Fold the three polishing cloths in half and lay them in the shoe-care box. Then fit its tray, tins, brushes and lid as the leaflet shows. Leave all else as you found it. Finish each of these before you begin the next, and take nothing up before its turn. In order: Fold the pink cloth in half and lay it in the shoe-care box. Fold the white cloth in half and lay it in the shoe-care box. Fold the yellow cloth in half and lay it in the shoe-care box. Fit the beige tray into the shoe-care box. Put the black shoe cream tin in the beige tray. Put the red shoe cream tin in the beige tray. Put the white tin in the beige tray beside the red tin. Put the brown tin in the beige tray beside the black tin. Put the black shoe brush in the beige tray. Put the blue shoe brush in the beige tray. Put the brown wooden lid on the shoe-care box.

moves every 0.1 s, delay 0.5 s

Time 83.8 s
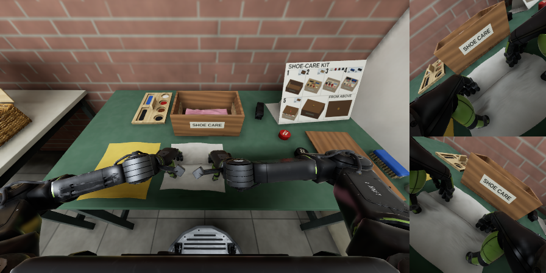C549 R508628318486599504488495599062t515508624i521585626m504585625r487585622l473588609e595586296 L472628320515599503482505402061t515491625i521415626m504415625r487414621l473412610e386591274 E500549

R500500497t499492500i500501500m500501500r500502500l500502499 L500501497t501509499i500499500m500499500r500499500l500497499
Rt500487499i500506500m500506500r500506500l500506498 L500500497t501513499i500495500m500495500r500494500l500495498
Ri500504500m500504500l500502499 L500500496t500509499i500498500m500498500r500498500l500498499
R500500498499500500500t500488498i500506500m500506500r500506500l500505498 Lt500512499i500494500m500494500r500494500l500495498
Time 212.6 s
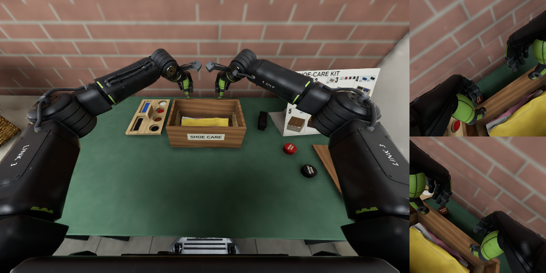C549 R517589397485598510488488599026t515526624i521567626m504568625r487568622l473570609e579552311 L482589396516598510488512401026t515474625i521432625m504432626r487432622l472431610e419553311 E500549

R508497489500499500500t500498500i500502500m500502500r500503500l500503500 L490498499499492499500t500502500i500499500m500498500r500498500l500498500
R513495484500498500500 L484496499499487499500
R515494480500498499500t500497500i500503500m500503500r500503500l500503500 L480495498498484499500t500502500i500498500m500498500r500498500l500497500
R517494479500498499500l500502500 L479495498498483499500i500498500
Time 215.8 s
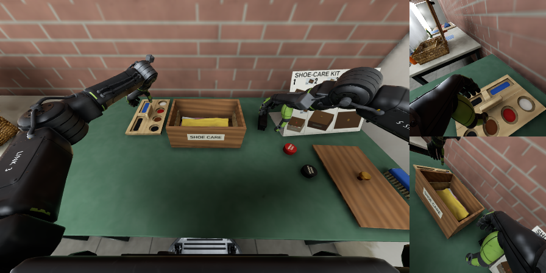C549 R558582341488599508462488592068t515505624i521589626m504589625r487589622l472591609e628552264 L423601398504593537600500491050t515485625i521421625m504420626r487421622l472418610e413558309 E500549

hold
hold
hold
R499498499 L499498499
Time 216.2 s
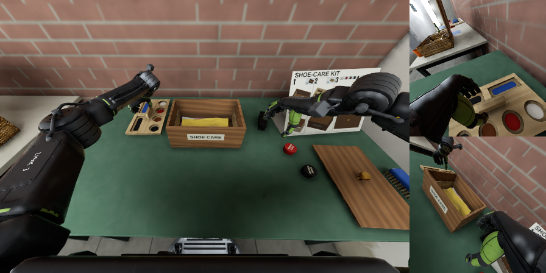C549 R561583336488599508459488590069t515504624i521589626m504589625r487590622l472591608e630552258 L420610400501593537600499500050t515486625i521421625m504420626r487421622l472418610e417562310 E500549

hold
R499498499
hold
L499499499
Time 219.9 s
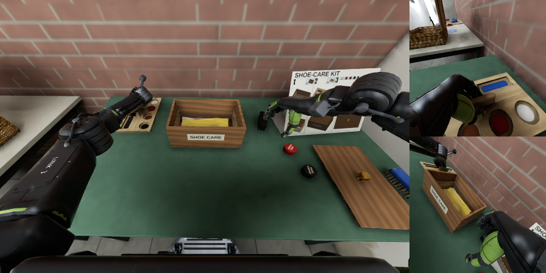C549 R561583336488599508459488590070t515504624i521589626m504589625r487590622l472592608e630552258 L407623411500584554600500500021t515471624i521436625m504434625r487433622l473432609e422570310 E500549

Lt500494498i500505498m500503498r500502499l500507500
Lt502479493i499513496m500507497r501505498
Lt504467484i499520492m501512495r501507497l500502500
Lt505463480i498520491m501512494l501502499
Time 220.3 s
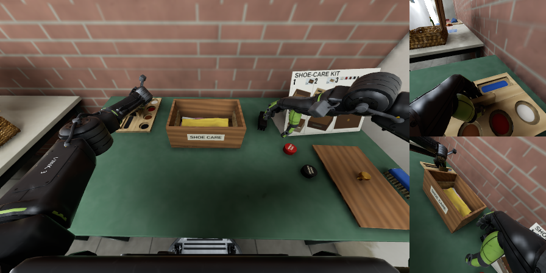C549 R561583336488599508459488590070t515504624i521589626m504589625r487590622l472592608e630552258 L406622411500584554600500500014t515468624i521440626m504439626r487439622l473436609e422570310 E500549

Lt505462480i498520491m501512494l501503499
Ll501502499
Li504521491
hold
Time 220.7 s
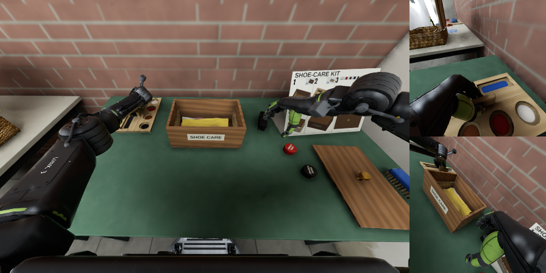C549 R561583336488599508459488591070t515504624i521589626m504589625r487590622l472592608e630552258 L406623411500584554600500500010t515466624i521442625m504441625r487441622l472442609e422570310 E500549

hold
L500497498
L500494498t504463481l500501500
L499490497
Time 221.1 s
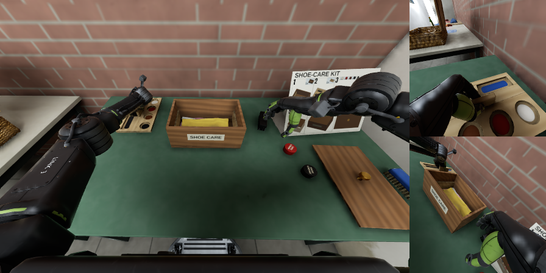C549 R561583336488599508459488590070t515504624i521589626m504589625r487590622l472592608e630552258 L407623412500584554600500500008t515465624i517443625m504442625r487442621l473442609e421570310 E500549

L498487496
L499485494i503523490m501512495r500503499l500501500
L500484494
L499488496
Lt500465481i499523489l500501500
hold
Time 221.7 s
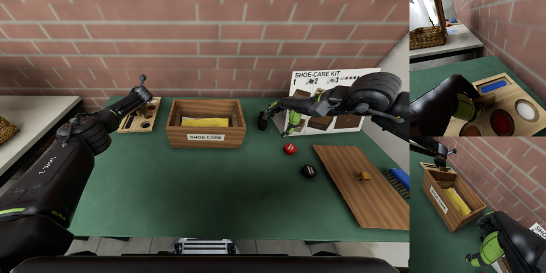C549 R561583336488599507459488591070t515504624i521589626m504589625r487590622l472592608e630552258 L407621411500584554600500500007t516465624i516442625m504442625r487443621l473443609e420569309 E500549

Li498522490
L500496498i496520491l501501500
L501489495500501501500i498522490l501502500
L501481493499502502500i503525488
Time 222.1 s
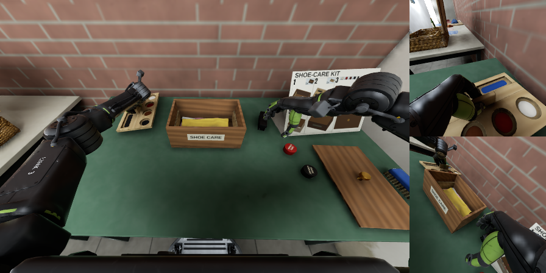C549 R561582336488599508459488590070t515504624i521589626m504589625r487590622l472592608e630552258 L407616410500584554600500500007t518464624i521441626m505442626r487443621l473444609e416567309 E500549

L502472490498503504500e487486497
L503467488498504505500i499523489l500502499e484482495
L504464487499505504500
L505465486498505504500
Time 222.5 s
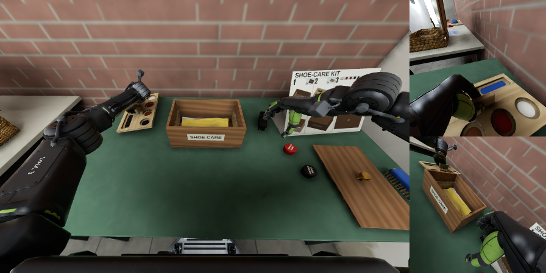C549 R561583336488599507459488591070t515504624i521589626m504589625r487590622l472592608e630552258 L407616409500584554600500500007t515464624i517441625m505443626r487444621l473445609e416567308 E500549

L506465486499507503500
L508466486499508501500
L509466485500510500500
Re500500501 L510468485500511500500e483485488
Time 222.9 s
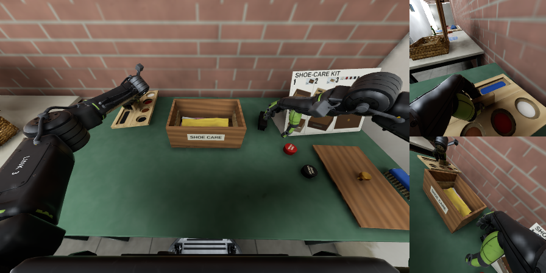C549 R561582336488599507459488591070t515504624i521589626m504589625r487590622l472592608e630552258 L408606406497585552600506496007t516464624i520441626m505442626r487444621l473445609e410561306 E500549

L511473486500511500500
L515479487500511500500i498522490m499512494r501502500l502501500
L518486489500512500500
L520491491500513500500
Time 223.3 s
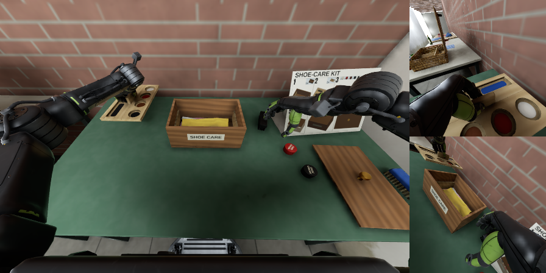C549 R561582336488599508459488590070t515504624i521589626m504589625r487590622l472592608e630552258 L410592400499586551599510486007t516465624i522441626m505443626r487444621l473445609e402555303 E500549

L521496491500513499500
L522497491500513499500
L522497491500513500500t502465481i499523489m502511494r500503499l500501500
L522497491500513500500e495498495
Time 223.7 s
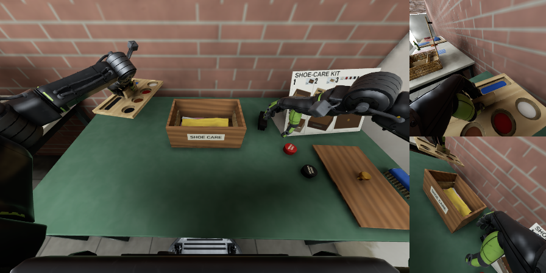C549 R561582336488599508459488590070t515504624i521589626m504589625r487590622l472592608e630552258 L416582395507586551595510470007t516464624i521441626m505443626r487444621l473445609e395551298 E500549

L522497491500513500500e496496496
L522496491500513500500
L522496491500513500500
L522497491501513500500
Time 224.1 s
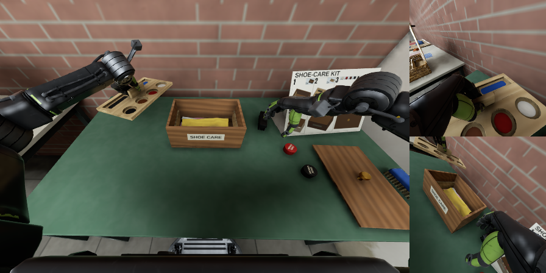C549 R561582336488599507459488591070t515504624i521589626m504589625r487590622l472592608e630552258 L425580391517586548588510453007t516464624i521441626m503443626r488444622l474445609e392551295 E500549

L522497491500513499500
L522497491500513499500i498522490l500502499
L522497492500513500500
L523498492500513500500
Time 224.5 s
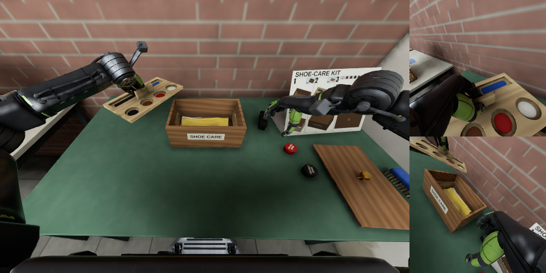C549 R561582336488599507459488590070t515504624i521589626m504589625r487590622l472592608e630552258 L435579387525586544577510437007t516465624i521442626m505443626r488444622l474445609e390549294 E500549

L525497492500513500500
L527498492500513500500i496520491e504499504
L529498493501513500500e505498505
L530498494501513500500e507497506
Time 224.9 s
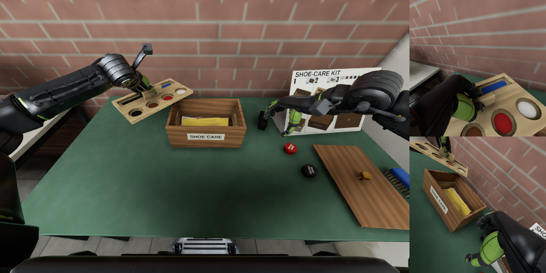C549 R561582336488599508459488590070t515504624i521589626m504589625r487590622l472592608e630552258 L445578384534586539563510423007t516465624i522442626m505443626r488444622l474445609e389550293 E500549

L532499494500513500500i497522490m500511495
L532499494500513500500
L534496494500513499500
L534498494500512499500i502526488r500502500l499500500
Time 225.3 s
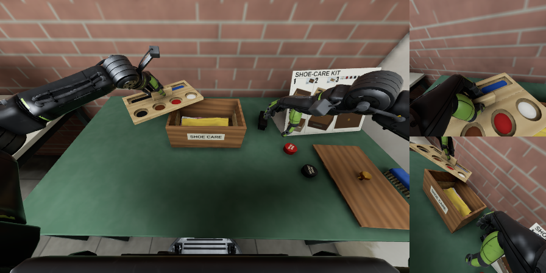C549 R561582336488599507459488590070t515504624i521589626m504589625r487590622l472592608e630552258 L457579380540586531547510412008t516465624i524442626m505443625r488444622l474445609e390551294 E500549

L534499494500512500500
L534499494500513500500
L534499494500513500500t504465482i500524489r500503499l501501500e517498511
L534500494500513499500e518497511
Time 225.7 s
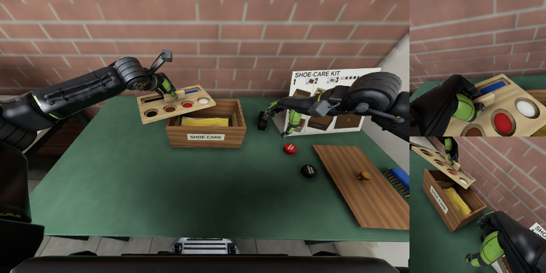C549 R561582336488599508459488591070t515504624i521589626m504589625r487590622l472592608e630552258 L471579378546586523529510405007t514464623i517441625m504443626r488445621l473446609e394551297 E500549

L528504496501511499500
L521510497501508500500
L513511498500505500500
L508509498500503500500
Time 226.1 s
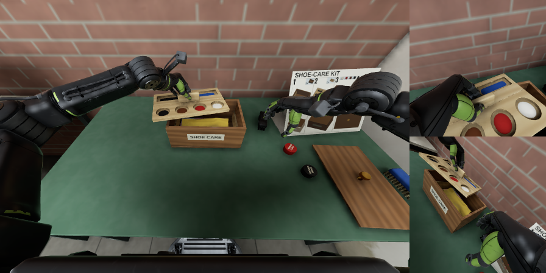C549 R561582336488599508459488591070t515504624i521589626m504589625r487590622l472592608e630552258 L486580375549586514511510401008t514465623i520442626m505443626r487444622l472445609e400552302 E500549

L502503498
L500499498
hold
hold
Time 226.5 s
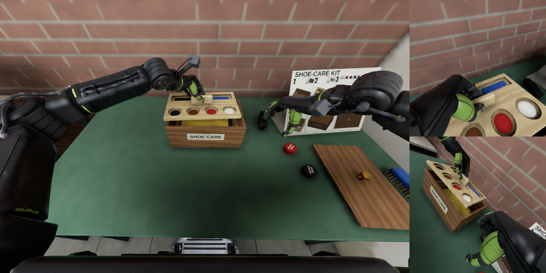C549 R561582336488599508459488591070t515504624i521589626m504589625r487590622l472592608e630552258 L498582374551586506495510401008t515465624i521441626m505443626r487444622l473446609e406552306 E500549

L500499499501501500500
L501501499502502500500
L501503498503502500500
L501503498m500510495r501504499l501502499
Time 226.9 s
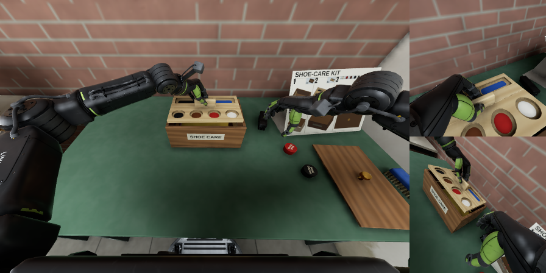C549 R561582336488599508459488590070t515504624i521589626m504589625r487590622l472592608e630552258 L501585373551586505492510401008t515465624i521441626m505443626r487444622l473446609e408554306 E500549

L500503499
L499502499
L499503499
L498502499501500500500
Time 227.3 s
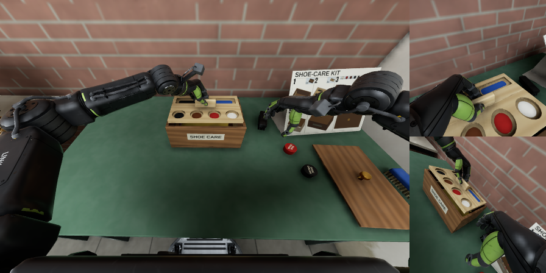C549 R561582336488599508459488590070t515504624i521589626m504589625r487590622l472592608e630552258 L501586373551586505490512401008t515465624i521441626m505443626r487444622l473446609e408554306 E500549

L498503498
L499503498
hold
L499499499
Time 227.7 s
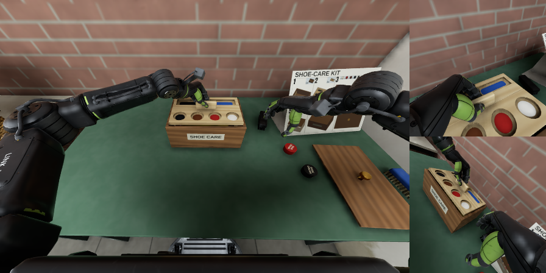C549 R561582336488599507459488591070t515504624i521589626m504589625r487590622l472592608e630552258 L502588373551586506490513401008t515465624i521441626m504443626r487445622l474446609e408556306 E500549

hold
hold
L499501499
L499505499
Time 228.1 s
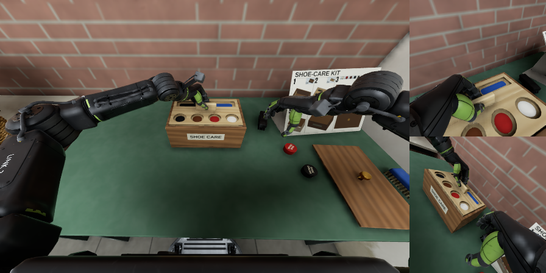C549 R561582336488599507459488591070t515504624i521589626m504589625r487590622l472592608e630552258 L502590373551586506490514401008t515465624i521441626m504443626r487445622l474446609e408557306 E500549

L499510499
L499512499
L499513499
L499512499
L499512498
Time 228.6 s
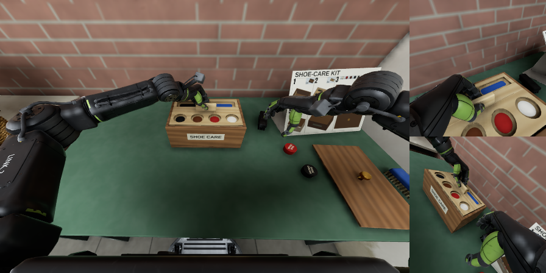C549 R561582336488599508459488591070t515504624i521589626m504589625r487590622l472592608e630552258 L502591373551586507490514402008t515465624i521441626m504443626r487445622l474446609e408558306 E500549

L499510498
L498509499e501503500
L498507499e501501500
L499504499
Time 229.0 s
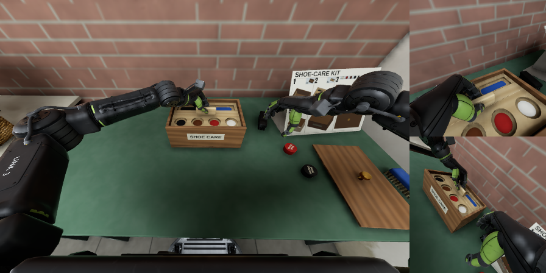C549 R561582336488599507459488591070t515504624i521589626m504589625r487590622l472592608e630552258 L502596373551586507489514402008t515465624i521441626m504443626r487445622l474446609e408561306 E500549

L499503498
L499502498
L499500499
L499499499t503465483m500509496r500505498l500501500
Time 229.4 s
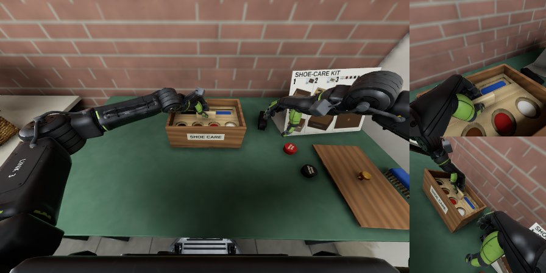C549 R561582336488599508459488590070t515504624i521589626m504589625r487590622l472592608e630552258 L502602373551586506490514401008t515465624i521441626m504443626r487445622l474446609e408564306 E500549

hold
hold
L499500499t501481493i500512495m500505498r501502499
Lt500500499i500500501m501500500r501500500l501500500
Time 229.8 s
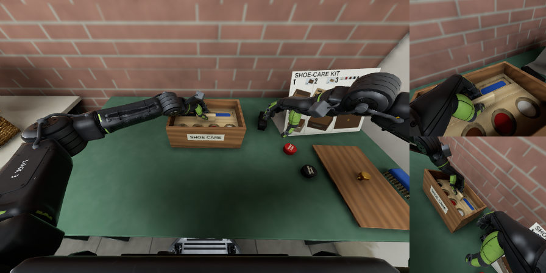C549 R561583336488599507459488590070t515504624i521589626m504589625r487590622l472592608e630552258 L502605373551586506489514402008t515465624i521441626m504443626r487445622l474446609e408565305 E500549

Lt500502500i500498500m501498500r500497500l500498500
Lt500504500i499496500m500496500r500495500
Lt500507500i500492499m500490499r500488500l499488500
Lt499507500i500492499r500491499l500490500
Lt499504501i500496500m500495500r500493499
Lt500500501i501500500r500498499l499495500
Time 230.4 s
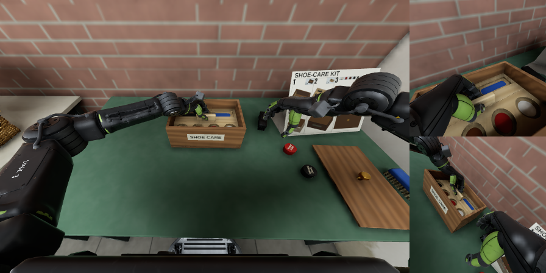C549 R561583336488599508459488591070t515504624i521589626m504589625r487590622l472592608e630552258 L502605373551585507489514402010t516467624i521440626m504442626r487445623l474446609e408566306 E500549

Lt500506500i500495500m500494500r500492500l499489500
Lt500506500
hold
hold
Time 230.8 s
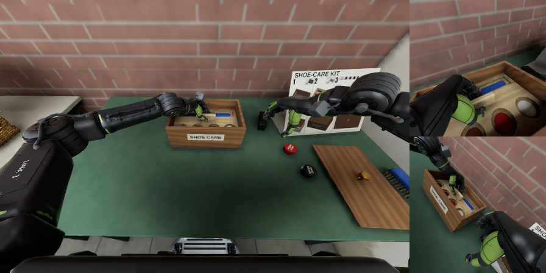C549 R561583336488599508459488591070t515504624i521589626m504589625r487590622l472592608e630552258 L502605373551586506489514402026t515473624i521432625m504433625r487434622l474436609e408566306 E500549

hold
hold
L499492499t500502500i500498500m500498500r500498500l500498500
L498482499
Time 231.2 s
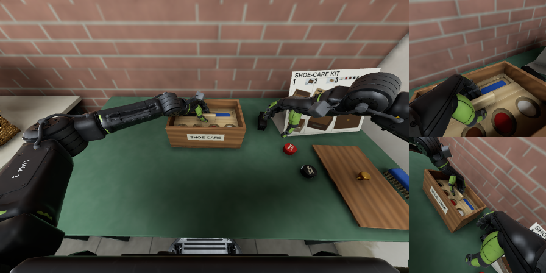C549 R561583336488599508459488590070t515504624i521589626m504589625r487590622l472592608e630552258 L502605373551586506489514402036t515479624i521428625m504428625r487427622l473425609e408566306 E500549

L495471499t500504500i500496500m500496500r500496500l500496500
L490463499500501501500
L481462500500502504500t500505500i500495500m500495500r500496500l500495500e490474497
L469469502500504507500e486473494
L460476503500505509500t500505500i500495500m500495500r500495500l500496500
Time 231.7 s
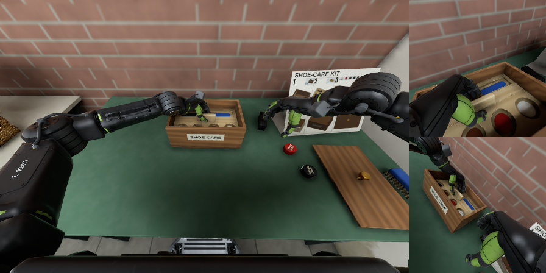C549 R561583336488599507459488590070t515504624i521589626m504589625r487590622l472592608e630552258 L502603373551586507490514402040t515481625i521426625m504426625r487425622l473423609e408565306 E500549

L457478504500506510500l500497500
L457480503500506510500t500504500i500496500m500496500r500496500
L456485503500505510500l500498500
L455491504500505509500t500504500i500497500m500497500r500497500
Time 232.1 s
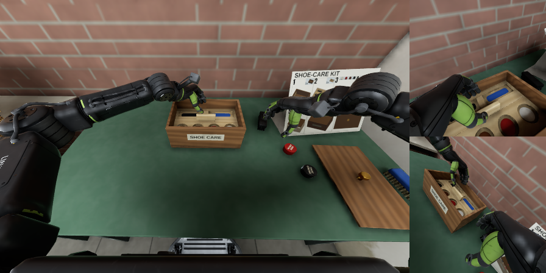C549 R561583336488599508459488590070t515504624i521589626m504589625r487590622l472592608e630552258 L496589374548588506487514402049t515485625i521421625m504421625r487421622l473418609e405557305 E500549

L455496505500505508500l500499501
L454500505500504508500t501503500i500497500m500497500r500497500l500496500e489496491
L453502505500504508500
L453501505500504508500t500503500i500497500m500497500r500497500l500497499
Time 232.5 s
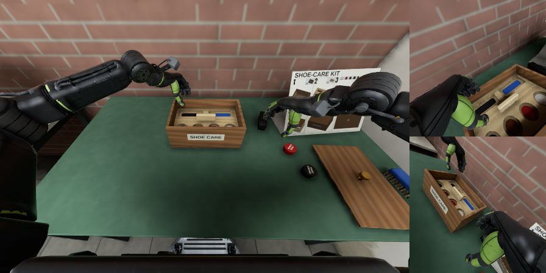C549 R561583336488599508459488590070t515504624i521589626m504589625r487590622l472592608e630552258 L477581376535594503477511403058t515490625i521417625m504416625r487416622l473415609e398549300 E500549

L454502505500504508500
L454502505500505508500t500503500i500497500m500497500r500497500l500498499
L454503505500505509500
L456503504500504508500t500503500i500497500m500497500r500497500l499496499
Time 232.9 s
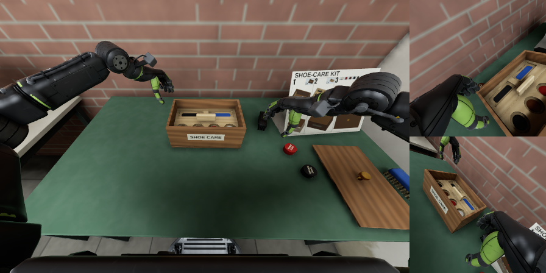C549 R561583336488599508459488590070t515504624i521589626m504589625r487590622l472592608e630552258 L457580378523597501470508405064t515493625i521414625m504413625r487413622l473411609e392548296 E500549

L460502504500503507500e498497498
L467501503500503506500
L476500502501502504500
L486500501501501503500
